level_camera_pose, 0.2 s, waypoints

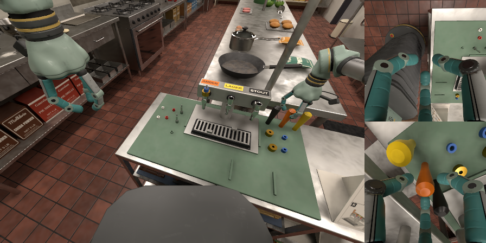R 495 466 478, 0 100 -1, -99 0 -17, 44, tips 0 -30 146, 26 15 147, -26 15 147. L -229 235 271, 0 100 0, -17 0 99, 28, tips 0 22 147, 19 -11 146, -19 -11 146. Base. Head 0 48. Camera 1382, 0 75 67, 100 0 0
R624617370500600499401500483044t500500500i500500500m500500500 L443559318500600500483500599028t500500500i500500500m500500500 B500500500 E500500

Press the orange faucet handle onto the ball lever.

R624618369500600500401500483044 L443559318500600500483500599027t500499500
